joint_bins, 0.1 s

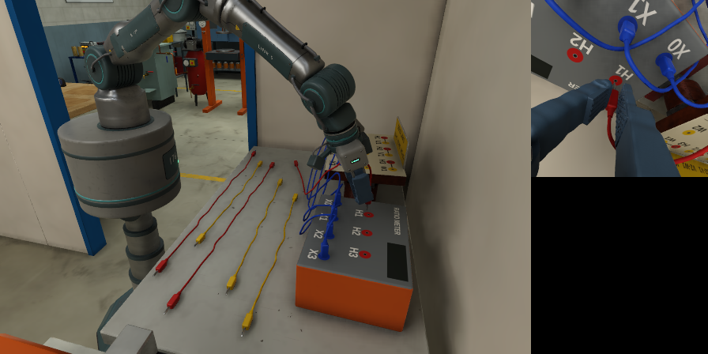R joints 36 58 63 24 45 -56, 697 -401 162, 38 8 -92, -9 99 5, 11. Torso joints 310. Base. Camera 503 -1032 532, -2 89 -46, 100 1 -2

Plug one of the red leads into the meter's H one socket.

128 128 128 128 128 128 1 128 128 128 128
